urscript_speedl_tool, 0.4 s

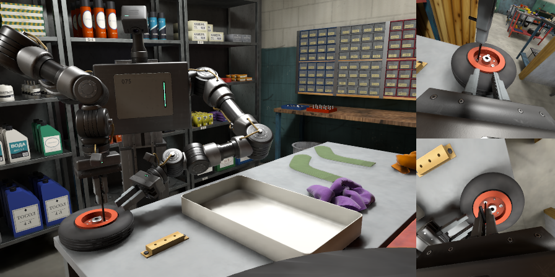R -297 348 821, 0 100 0, -85 0 -52, 4. L -262 396 889, -66 39 -64, -70 0 72, 28. Base. Camera 460, -1 23 97, 100 3 0

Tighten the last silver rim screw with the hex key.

speedl(in_tool([0.003, 0.002, -0.001, -0.01, 0.00, -2.04]), a=5) # right
rq_move(255) # right
speedl(in_tool([0.000, 0.000, 0.000, 0.00, 0.00, 0.00]), a=5) # left
rq_move(189) # left
set_base([0.000, 0.000, 0.000])
